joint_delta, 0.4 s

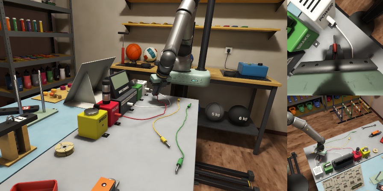R joints -9 40 -15 114 -11 44 141, 443 -87 42, -29 -28 -91, -70 71 0, 12. Torso joints 518. Base. Camera 1398 118 347, -91 -26 -32, -29 95 5

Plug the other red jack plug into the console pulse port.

R514510521386465572414488 B500500500
